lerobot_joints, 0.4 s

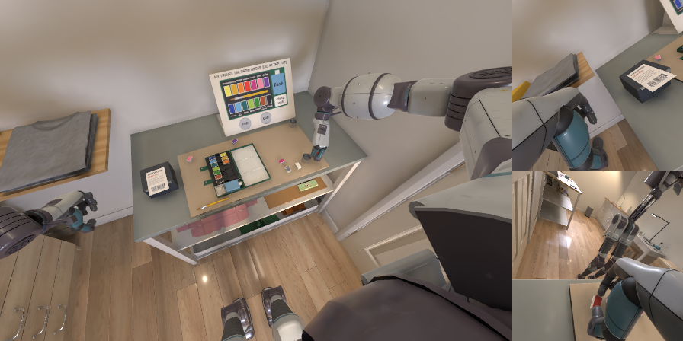R joints 81 58 -104 75 117 -86 -137, 539 -458 41, -1 1 -100, -84 55 1, 12, tips 25 35 134, 27 79 136, 9 54 85. L joints -2 83 -20 124 32 -47 62, 483 440 112, -1 0 -100, -100 -8 1, 17, tips 24 -32 133, 26 -84 135, 8 -54 93. Torso joints 565. Camera 100 -22 732, 53 -17 -83, -31 -95 0
{"right_j1.pos": 80.7, "right_j2.pos": 57.5, "right_j3.pos": -104.5, "right_j4.pos": 75.0, "right_j5.pos": 117.4, "right_j6.pos": -85.8, "right_j7.pos": -136.8, "right_grip.pos": 10, "right_thumb_x.pos": 24.8, "right_thumb_y.pos": 34.5, "right_thumb_z.pos": 133.5, "right_index_x.pos": 26.6, "right_index_y.pos": 78.8, "right_index_z.pos": 135.6, "right_middle_x.pos": 8.9, "right_middle_y.pos": 54.3, "right_middle_z.pos": 84.8, "left_j1.pos": -2.3, "left_j2.pos": 82.9, "left_j3.pos": -19.9, "left_j4.pos": 124.0, "left_j5.pos": 32.1, "left_j6.pos": -46.9, "left_j7.pos": 62.1, "left_grip.pos": 14, "left_thumb_x.pos": 24.3, "left_thumb_y.pos": -32.0, "left_thumb_z.pos": 132.9, "left_index_x.pos": 25.7, "left_index_y.pos": -84.0, "left_index_z.pos": 134.9, "left_middle_x.pos": 8.4, "left_middle_y.pos": -54.4, "left_middle_z.pos": 92.9, "t1.pos": 564.7}

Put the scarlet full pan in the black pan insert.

{"right_j1.pos": 82.2, "right_j2.pos": 56.8, "right_j3.pos": -103.2, "right_j4.pos": 81.7, "right_j5.pos": 122.8, "right_j6.pos": -77.4, "right_j7.pos": -122.3, "right_grip.pos": 0, "right_thumb_x.pos": 24.8, "right_thumb_y.pos": 39.1, "right_thumb_z.pos": 131.6, "right_index_x.pos": 27.5, "right_index_y.pos": 72.7, "right_index_z.pos": 133.2, "right_middle_x.pos": 8.9, "right_middle_y.pos": 54.3, "right_middle_z.pos": 79.7, "left_j1.pos": -2.2, "left_j2.pos": 82.6, "left_j3.pos": -20.0, "left_j4.pos": 123.9, "left_j5.pos": 32.1, "left_j6.pos": -47.0, "left_j7.pos": 61.8, "left_grip.pos": 14, "left_thumb_x.pos": 24.2, "left_thumb_y.pos": -31.7, "left_thumb_z.pos": 133.0, "left_index_x.pos": 25.7, "left_index_y.pos": -84.2, "left_index_z.pos": 134.9, "left_middle_x.pos": 8.4, "left_middle_y.pos": -54.4, "left_middle_z.pos": 92.8, "t1.pos": 565.1}
